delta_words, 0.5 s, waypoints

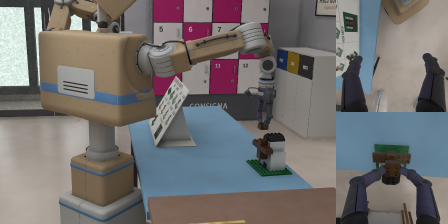R 383 439 1573, 0 100 0, -20 0 98, 24, tips 0 -20 145, 0 21 146. L -261 333 1912, 0 100 0, -92 0 -40, 126, tips 0 75 146, 0 -73 147. Base. Camera 629, 0 24 97, 100 -1 0

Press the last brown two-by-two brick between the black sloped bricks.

R right 2 down 36 near 2 tipaway 1 tipleft 1 close 15t500531484i500454472 L left 1 up 1t500501500i500500500 B500501500
